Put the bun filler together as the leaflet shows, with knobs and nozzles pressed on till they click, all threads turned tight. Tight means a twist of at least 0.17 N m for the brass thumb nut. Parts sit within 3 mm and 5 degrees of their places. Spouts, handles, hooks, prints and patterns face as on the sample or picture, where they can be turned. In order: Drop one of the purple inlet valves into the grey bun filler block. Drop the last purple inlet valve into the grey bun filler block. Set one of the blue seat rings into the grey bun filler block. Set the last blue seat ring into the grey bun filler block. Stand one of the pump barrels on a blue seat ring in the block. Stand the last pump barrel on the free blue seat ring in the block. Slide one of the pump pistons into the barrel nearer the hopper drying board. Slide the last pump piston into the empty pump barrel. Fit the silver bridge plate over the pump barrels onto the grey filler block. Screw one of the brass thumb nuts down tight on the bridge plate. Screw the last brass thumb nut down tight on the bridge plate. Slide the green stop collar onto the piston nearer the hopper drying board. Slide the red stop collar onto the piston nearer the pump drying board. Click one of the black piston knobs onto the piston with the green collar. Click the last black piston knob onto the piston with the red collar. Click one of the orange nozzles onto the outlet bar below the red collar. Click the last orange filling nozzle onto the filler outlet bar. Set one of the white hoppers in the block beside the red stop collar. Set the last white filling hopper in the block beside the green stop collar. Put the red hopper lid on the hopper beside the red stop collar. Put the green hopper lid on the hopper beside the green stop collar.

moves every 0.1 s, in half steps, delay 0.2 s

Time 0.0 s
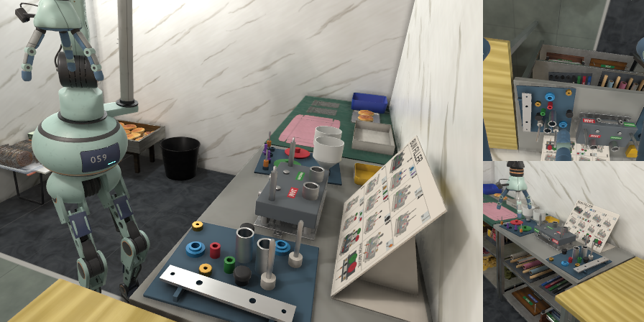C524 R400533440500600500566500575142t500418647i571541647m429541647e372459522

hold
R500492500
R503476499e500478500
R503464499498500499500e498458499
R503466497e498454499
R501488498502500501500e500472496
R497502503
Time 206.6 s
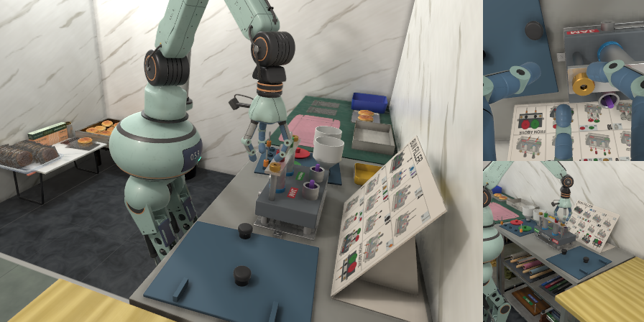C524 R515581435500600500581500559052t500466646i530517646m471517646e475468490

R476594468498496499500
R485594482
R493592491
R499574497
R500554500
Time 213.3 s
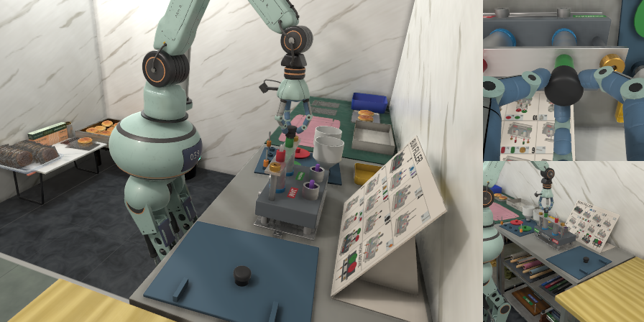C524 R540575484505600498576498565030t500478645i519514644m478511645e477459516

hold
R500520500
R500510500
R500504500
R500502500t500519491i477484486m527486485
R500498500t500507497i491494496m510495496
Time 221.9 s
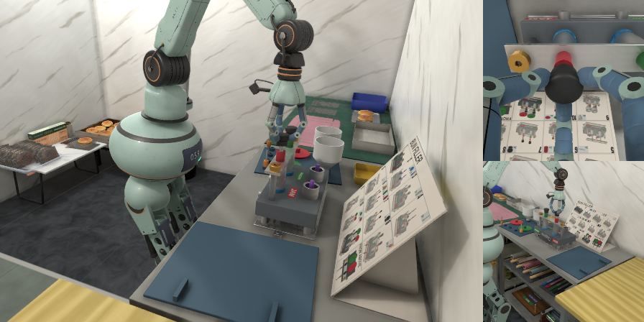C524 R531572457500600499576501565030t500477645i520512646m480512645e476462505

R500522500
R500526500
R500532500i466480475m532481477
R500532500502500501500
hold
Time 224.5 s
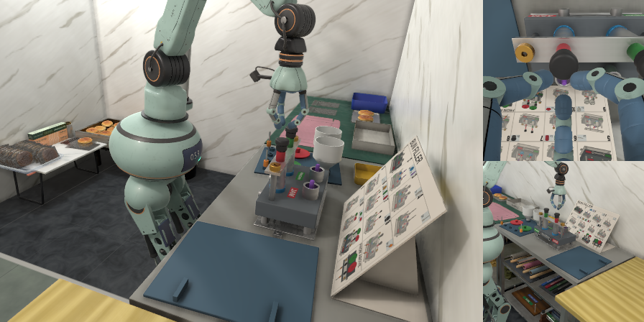C524 R531562457500600500576500565027t500477646i518510645m481510645e473460508

B500508500
B500514500
B501520499
B501525499
B501529499
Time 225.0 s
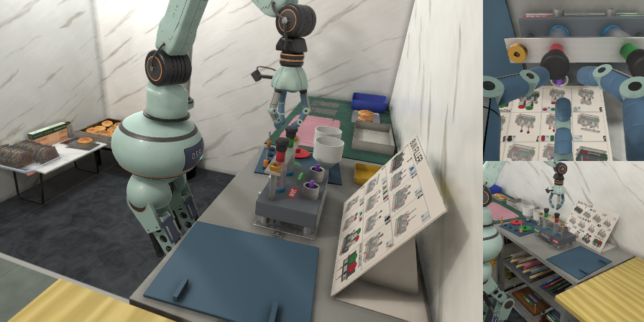C524 R533562462500600500576500565033t500475646i521512646m479512646e475460513

B501531500
B501533500
B501535499
B501536499
B501535499
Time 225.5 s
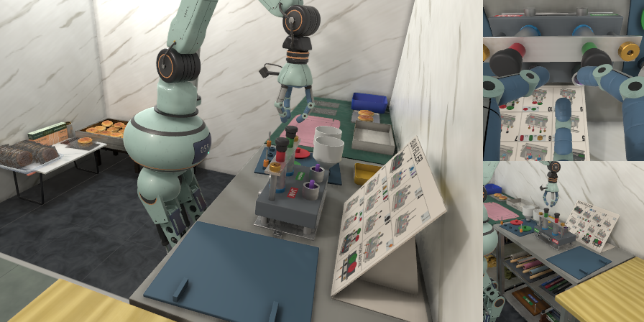C524 R539563478500600500577500564033t500475646i521512646m479512646e481460529

B501532499
B501529499
B501525500
B501521500
B501517500
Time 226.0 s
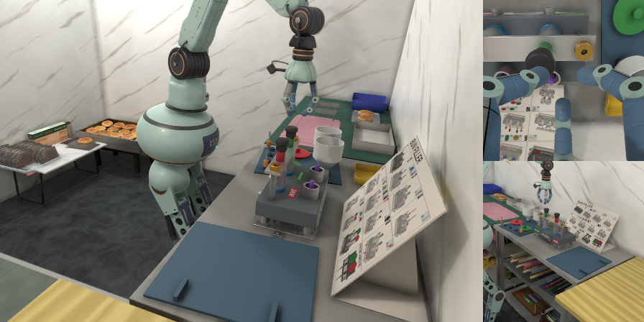C524 R545562494500600500577500564033t500475646i521512646m479512646e487460545

B500512500
hold
hold
hold
hold
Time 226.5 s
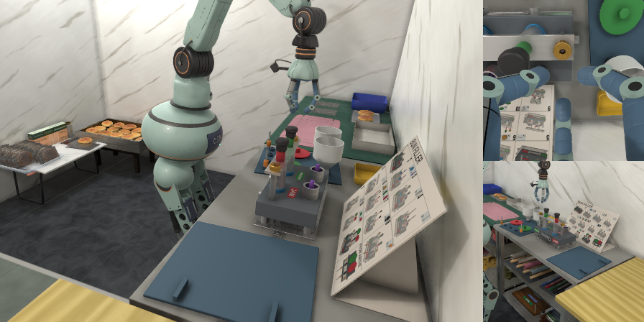C524 R547562499500600499577500564033t500475646i521512646m479512646e489460550

hold
hold
hold
R492516510
R485536524500498500500
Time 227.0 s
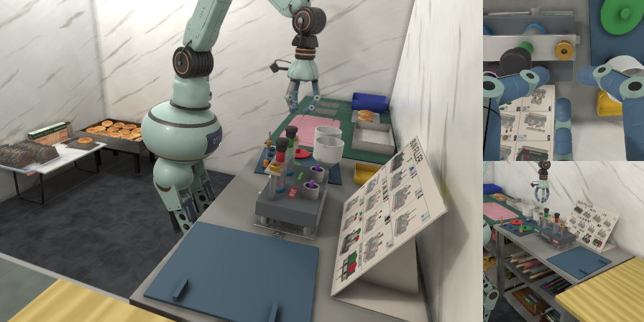C524 R547563499500600500577500564033t500475646i521512646m479512646e489460550

R479554539500492500500
R471568549500488500500
R467576554500486500500
R466578556500486500500
R466580558500484500500
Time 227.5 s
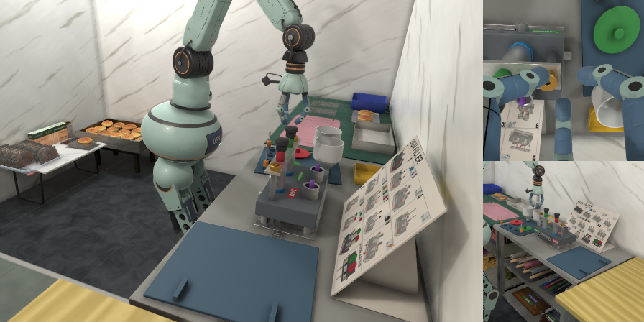C524 R540578509500600500571500570033t500475646i521512646m479512646e489459552

R466576556500484500500
R466576558502486501500
R467568554502488501500
R473554543
R479538533500498500500
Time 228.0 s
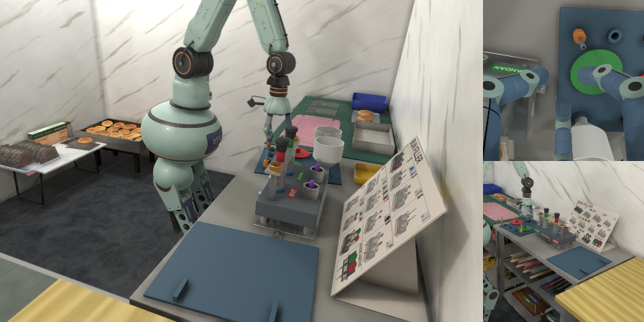C524 R531599525500600500561500579033t500475646i521512646m479512646e495462551

R489520517
hold
hold
hold
hold
R500514500
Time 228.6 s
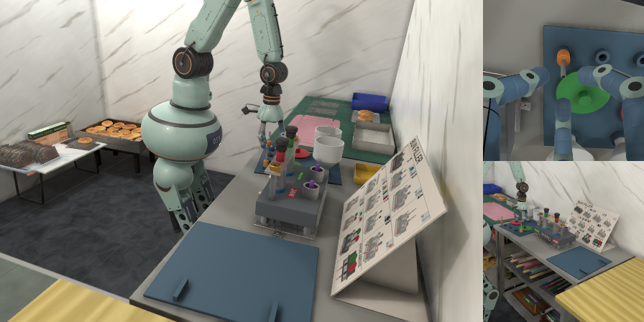C524 R529605529500600500560500580033t500475646i521512646m479512646e498463551

R500532500
R500550500
R503556499
R501552498
R500544500
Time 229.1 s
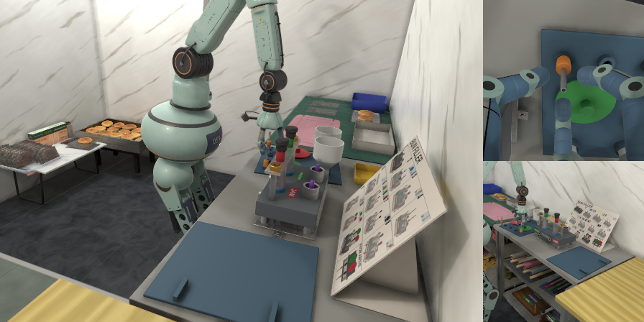C524 R529614529500600500560500580033t500475646i521512646m479512646e505470546

R500534500
R500524500
R500512500
hold
R500500500500498500500
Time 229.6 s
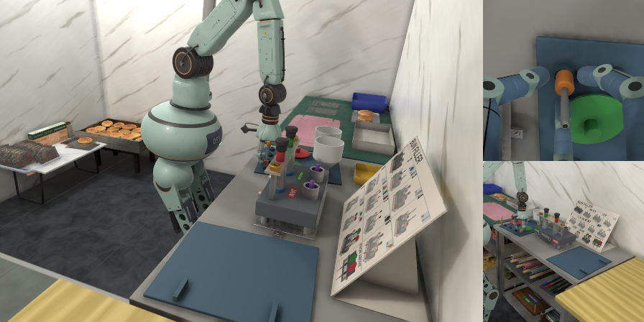C524 R529623529500600500560500580033t500475646i521512646m479512646e511476542

hold
hold
Rt500506500i495497500m505498500
R499502502t500512500i490494500m510495500
Rt500505500i497498500m503498500
Rt500506497i491495496m508495496
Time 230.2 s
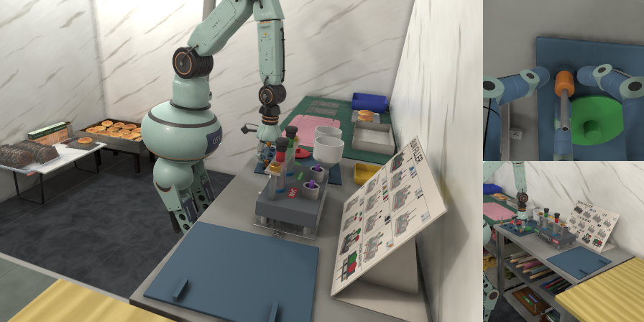C524 R529623529500600500560500580029t500478647i519511647m480511646e511476542

Rt500513493i483490490m517490490
Rt500520489i474485483m526485483
Rt500520490
R500498500
R500488500
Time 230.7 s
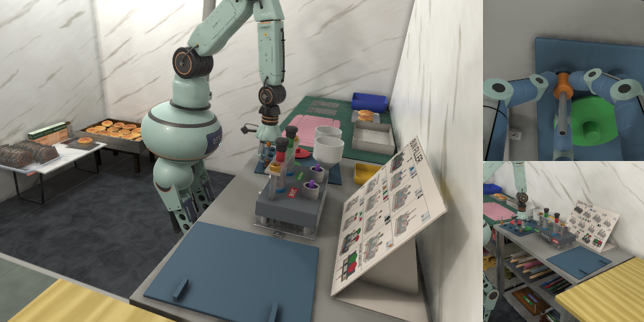C524 R529623529500600500560500580013t500486645i512507645m487507645e511476542

R498474499t500518490
R494456493499504497500
R487444484500512496500
R468450467508532501500
R452464450519552505500
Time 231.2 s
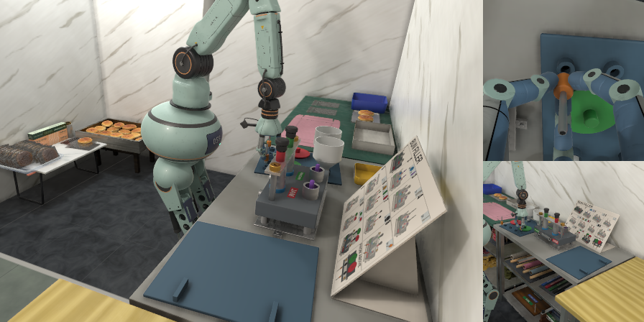C524 R527614528502600500563499578013t500486645i512507645m487507645e504469545

R455480445531564503500
R461490445540570500500
R465498444545570493500
R468502443546572485500
R470508444547572477500
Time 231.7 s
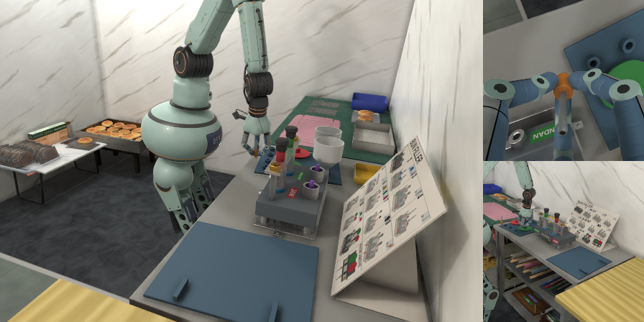C524 R516608514510595528595483526013t500486645i512507645m487507645e492470530

R472510445548572469500
R472514443548574462500
R473514447543572459500
R475516448539572453500
R475516448534574449500
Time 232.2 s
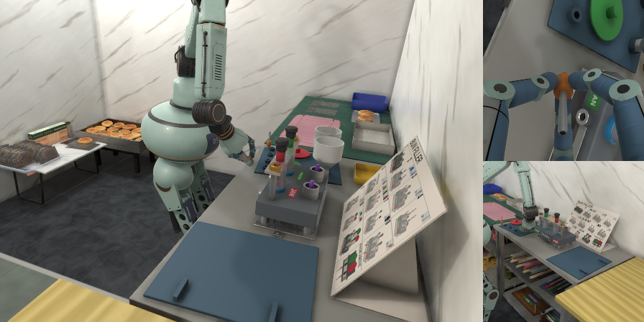C524 R510610499562566542577460450013t500486645i512507645m487507645e472487503

R478518451527572450500
R479518454522570453500
R481518454514568456500
R482518451506564462500
R486522441495554468500
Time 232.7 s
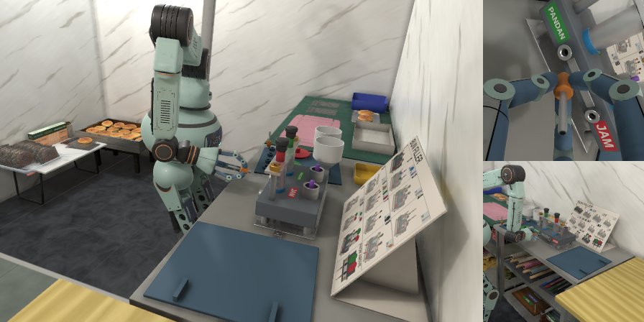C524 R504613482598517490499458409013t500486645i512507645m487507645e451513487

R489524438487542478500
R499526446485522488500
R510524463487504495500
R511514483492498499500
hold
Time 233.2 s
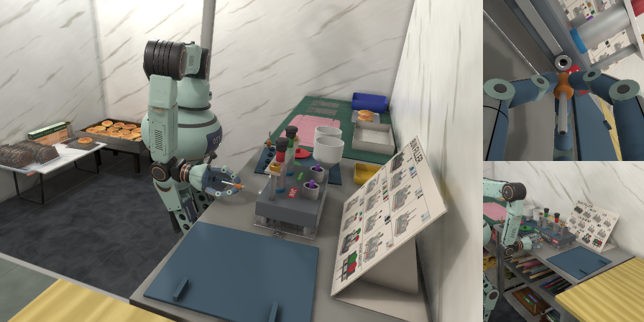C524 R502618467594501466471451418013t500486645i512507645m487507645e450532482

hold
hold
R519500494t500521487i473485480m528484479
R535500487t500525484i469483475m531482475
R537500486m532482474
